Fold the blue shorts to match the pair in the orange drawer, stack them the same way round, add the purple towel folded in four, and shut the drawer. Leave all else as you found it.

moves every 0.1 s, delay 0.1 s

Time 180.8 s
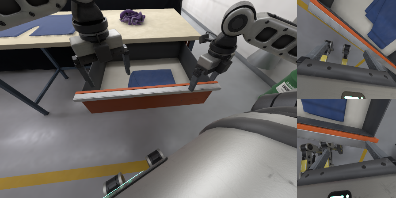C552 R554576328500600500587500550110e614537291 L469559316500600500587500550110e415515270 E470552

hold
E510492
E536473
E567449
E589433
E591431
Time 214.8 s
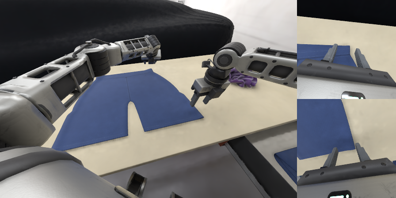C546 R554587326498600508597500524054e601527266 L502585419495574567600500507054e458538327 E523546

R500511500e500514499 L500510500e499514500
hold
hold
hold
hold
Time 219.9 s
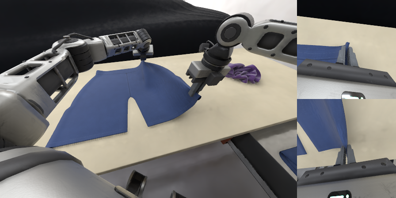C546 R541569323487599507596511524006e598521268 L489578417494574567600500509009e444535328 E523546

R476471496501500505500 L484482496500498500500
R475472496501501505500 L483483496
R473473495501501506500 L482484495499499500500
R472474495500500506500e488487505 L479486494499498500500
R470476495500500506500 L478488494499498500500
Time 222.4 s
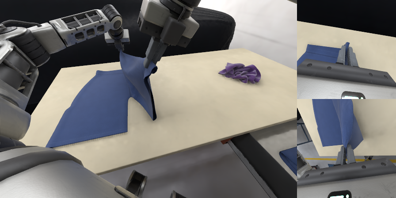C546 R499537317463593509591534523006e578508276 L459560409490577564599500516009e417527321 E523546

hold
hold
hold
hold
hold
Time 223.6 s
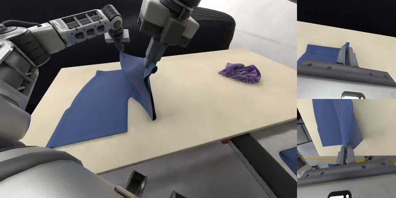C546 R499537317463593509591534523006e578508276 L459560409490577564599500516009e417527321 E523546

R486496499500500502500 L485502496499499497500
R478495498499500504500e488496503 L476505494499499495500
R474496498499500505500 L471508493498498495500
R472496498499500505500 L470512493498498494500
R471497498499500505500 L472514493498498494500
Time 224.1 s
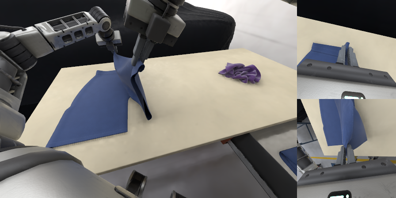C546 R490536316458590508589540522006e574507277 L449563407494578562598493519009e410528317 E523546

R471499498499500505500 L472516494498498493500
R471500499499500505500 L473518494498499493500
R472501500499500505500 L475520494498499492500
R473502499499500504500 L478522495498500490500
R475504499499500504500 L481525496499500490500
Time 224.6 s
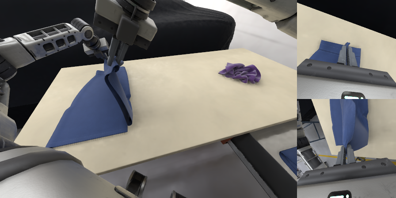C546 R474535315450586505585548521006e564508280 L434573403504581559596480522005e399532308 E523546

R477506500499500504500 L482527497499500491500
R478507501500500504500e487503502 L484528497498500491500
R480508500500500503500 L485527497498499491500
R484506500500500502495 L489522498499499494500
R489505501499500502500 L493515499500500496500
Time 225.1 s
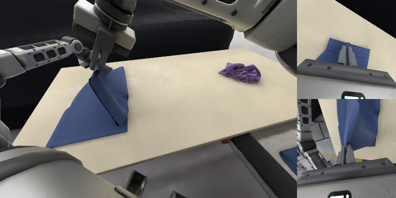C546 R462539315445583504582553521005e556510282 L425587402517581557591465523005e393535303 E523546

L497508499
hold
R500499499
hold
R500500500
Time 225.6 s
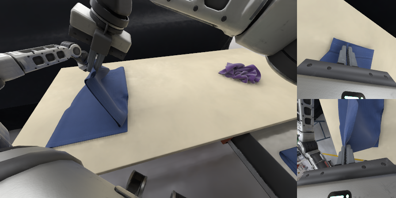C546 R460540315444583504581555520003e553512282 L424590401519580557590463523005e393536302 E523546

hold
hold
hold
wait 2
R497504499500500501500
R494509498499499503500
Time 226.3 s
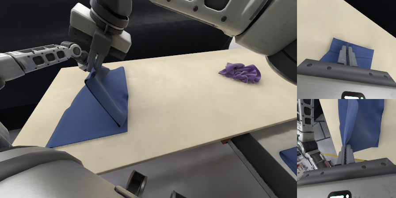C546 R460540315444582504581555520003e553512282 L424590401519580557590463523005e393536302 E523546

R490514497498499504500 L499501500
R488518496498499504500 L498501500
R487519496498499505500
R488518496498499505500 L498500500
R490515497498500504500
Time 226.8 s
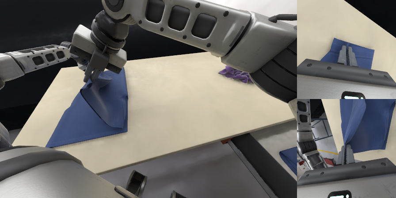C546 R454549314437578500576561520003e553519284 L424590401519580557590463523005e393536302 E523546

R493510497498500503500
R497505499
hold
R500500500
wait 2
L499499499500500500513
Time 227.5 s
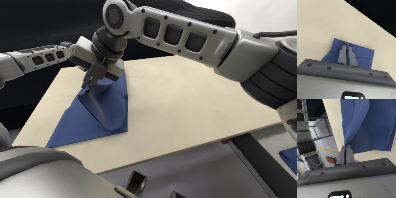C546 R451552313435576498574564519003e552523284 L423590401519580557590463523005e393536301 E523546

L497499499500500500523
L493498498
L488498497
L481498495
L475498494
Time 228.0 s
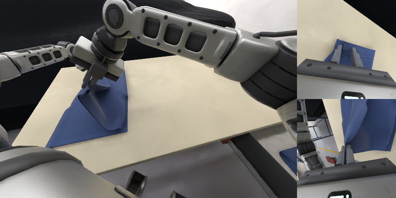C546 R451552313435576498574564519003e552523284 L420589400519580557590463523028e391536300 E523546

L472497493
L472496493
L472492492
L473487490500500500507
L475477484
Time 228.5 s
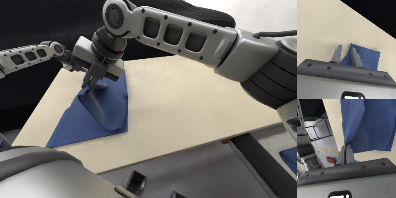C546 R451552313435576498574564519003e552523284 L406587396519580557590463523028e387534294 E523546

L478472480
L486480486
hold
hold
hold
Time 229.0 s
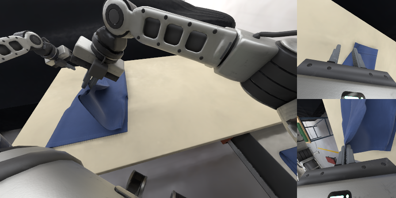C546 R451552313435576498574564519003e552523284 L397577390519580557590462523035e382531286 E523546

hold
hold
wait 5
L506497493499504502500
L512494486498508504504
L517490479497512506500
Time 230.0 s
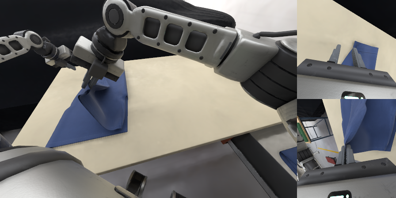C546 R451552313435576498574564519003e552523284 L399577388520581555591464519037e382531286 E523546

L522488475496514507503
L524488472496516508500
L524488472496516508500
L524488472496516508500
L524487473496516508505
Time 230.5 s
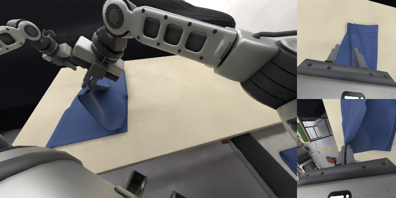C546 R451552313435576498574564519003e552523284 L410571374521587544598478495042e380529281 E523546

L523487472496516508500
L523488472496516508503
L523488472496516508500
L524488473495516508503
L524488473495516508500
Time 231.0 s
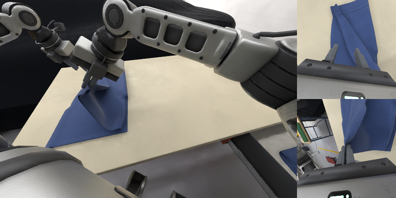C546 R451552313435576498574564519003e552523284 L423564359518593531594493467053e379529279 E523546

L522488474496516507500
L518490478497513506500
L512493485498508504500
L506497493498504502500
hold
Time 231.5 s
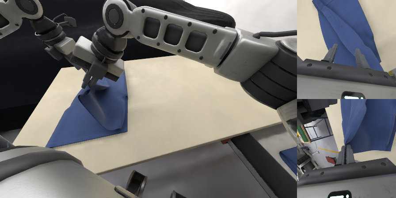C546 R451552313435576498574564519003e552523284 L432559347514596523585500447053e381529283 E523546

hold
L500500500
hold
R501500501 B500500501
L499500500 B500500502
L498500499 B500500503
R501500500 L498500499 B500500504
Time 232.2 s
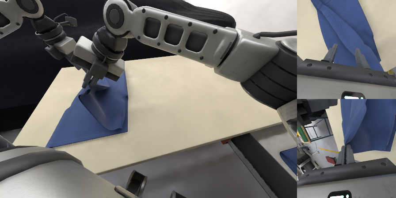C546 R452552313435576498574564519003e552523284 L433558347514597522584500447053e381529283 E523546

R502500501500501500500 L498500499 B500500506
R503500502 L497500499500499500500 B500500507
R504500502500501500500 L497500498 B500500508
R505500502500501500500 L498500498 B500500510
R505500502500502500500 L498500499 B500500511
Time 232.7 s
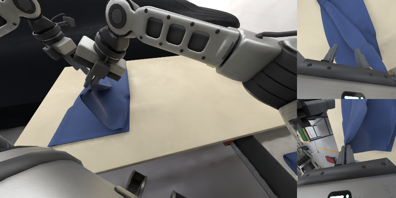C546 R453552314435576499575564518003e553523284 L431558347514597522585500447053e380529282 E523546

R506500502500502500500 L497500499500499500500 B500500512
R507499503500502501500 L497500499 B500500513
R508499503500502501500 L498500499 B500500514
R508500503500503500500 L498500499 B500500515
R509500504500503500500 L498500499 B500500516
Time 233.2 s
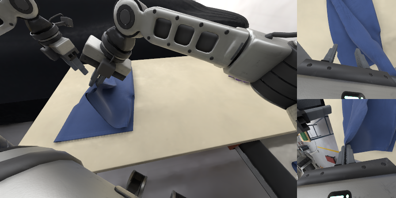C546 R456552315435576501575565515003e557523284 L430558346513597522586500448053e380528280 E523546

R510500504500503500500 L498500499500499500500 B500500517
R511500504500503500500 L498500499 B500500518
R512500504500503500500 L498500499 B500500519
R512499504500504500500 L498500498 B500500520
R513500504500504500500 L498500498 B500500521
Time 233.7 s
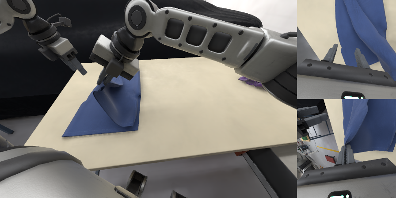C546 R462552317435576505576564510003e562523284 L429559345513597522586500449053e380528279 E523546

R514500504500504500500 L498500499500499500500 B500500521
R514500504500504500500 B500500522
R515500505500504500500 L499500500 B500500523
R515499504500504500500 L498500499 B500500523
R516499504500505500500 B500500523
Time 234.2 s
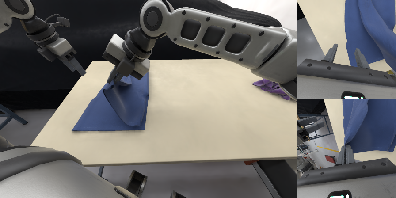C546 R470552319436576510577564505003e569523282 L428559345513597522586500450053e379528278 E523546

R516500503500505500500e515496495 B500500524
R517500503500504501500e515496495 B500500524
R517500503500504500500 L499500499 B500500524
R517500503500505500500 B500500525
R517500503500505500500 B500500525
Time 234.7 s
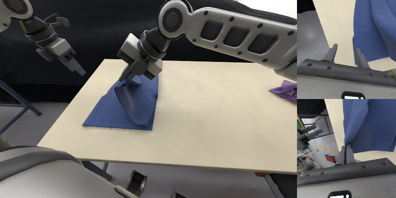C546 R479552321437576516577564498003e577521280 L427559345513597522586500450053e379528278 E523546

R518500502500505500500 L499500500500499500500 B500500525
R518500502500505500500 B500500525
R518500501500505500500 B500500525
R518500501500505500500 B500500524
R518500501500505500500 L501500500 B500500524
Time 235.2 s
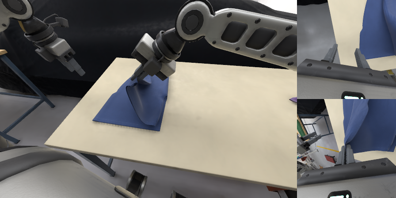C546 R488552323439576522576564490003e585521276 L427559344513597522587500450053e379528277 E523546

R518500501500505500500 B500500524
R518500501500505500500 B500500524
R517500500500505500500 B500500523
R517500499500505500500 L501500501 B500500523
R517500499500504500500 L501500501500501500500 B500500522
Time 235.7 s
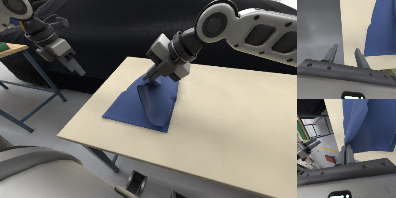C546 R498552323441576528575564483003e592521272 L427559344513597522587500450053e379528277 E523546

R516499499500504500500e513497490 B500500522
R516499499500505500500e512496490 L501500500 B500500521
R515500498500505500500e512498490 L501500501 B500500520
R515500498500504500500e512499490 L502500501 B500500519
R515500498500504500500e510499491 L502500501 B500500519
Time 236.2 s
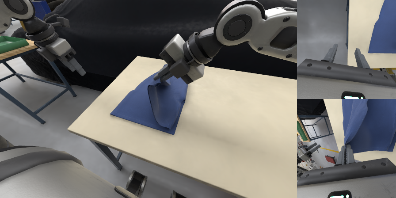C546 R507552322444576533573564476003e599519267 L428559345513597522586500450053e379528278 E523546

R514500498500504500500e511499490 L502500501 B500500518
R513500498500504500500 L502500501500501500500 B500500517
R513500498500503500500 L502500501 B500500515
R512500498500503500500 L502500501 B500500514
R511500498500503501500 L502500501 B500500514
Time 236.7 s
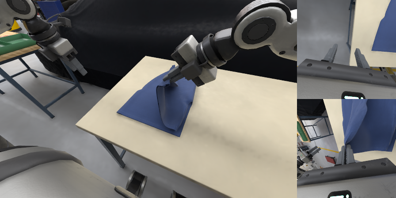C546 R515552321447576537571564471003e604519262 L429559345514597522586500449053e379528279 E523546

R510500498500503500500 B500500513
R509500498500503500500 L502500501500501500500 B500500511
R509499498500503500500 L503500501 B500500510
R509500498 L503500502 B500500509
R507500498500502500500 L502500501 B500500508
